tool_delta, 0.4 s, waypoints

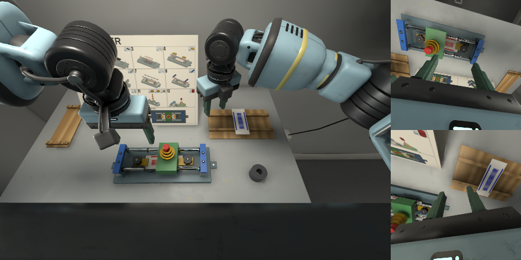R 62 391 350, 0 100 0, 88 0 48, 47. L -148 337 203, 0 100 0, -100 0 -1, 74. Base. Head 0 56. Camera 513, 0 83 56, 100 0 0

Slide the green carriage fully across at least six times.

R500500500 L500590495500500500500 B500500500 E500500
